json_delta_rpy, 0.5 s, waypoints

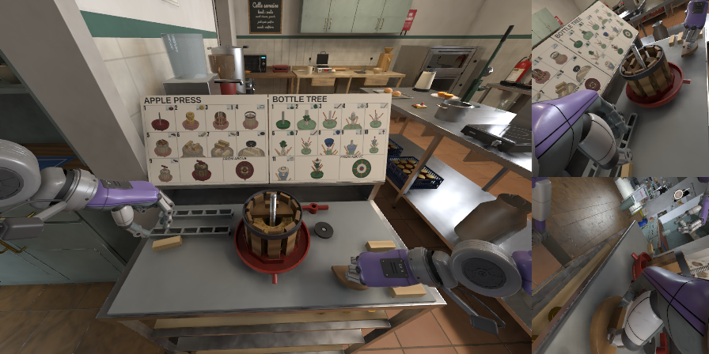R 284 -288 52, 40 -8 -91, 20 98 0, 18, tips 15 23 124, 15 69 125, 7 43 68, -10 41 60. L 417 167 197, 0 0 -100, -57 82 0, 22, tips 15 -28 125, 24 -65 125, 7 -66 125, -10 -40 66. Base. Head -12 38. Camera 138 -18 517, 77 -16 -61, -21 -98 0

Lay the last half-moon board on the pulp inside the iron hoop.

{"right": {"position": {"x": 52.8, "y": 16.6, "z": 105.7}, "rotation": {"roll": 0.0, "pitch": 0.2, "yaw": 0.1}, "grip": 0.05, "thumb": {"thumb_x": 1.1, "thumb_y": 10.3, "thumb_z": -1.9}, "index": {"index_x": 1.0, "index_y": -10.2, "index_z": -2.3}, "middle": {"middle_x": 0.0, "middle_y": 0.6, "middle_z": -4.9}, "ring": {"ring_x": 0.0, "ring_y": 1.1, "ring_z": -3.7}}, "left": {"position": {"x": -0.2, "y": 0.3, "z": 0.4}, "thumb": {"thumb_x": 0.2, "thumb_y": 0.2, "thumb_z": -0.8}, "index": {"index_x": -0.1, "index_y": 0.4, "index_z": 0.0}, "middle": {"middle_x": 0.0, "middle_y": -0.1, "middle_z": 0.0}, "ring": {"ring_x": 0.0, "ring_y": -0.2, "ring_z": -0.3}}, "base": {"forward": 0.2, "left": 0.4, "turn_left": 0.0}, "head": {"pan": 0.1, "tilt": 0.1}}
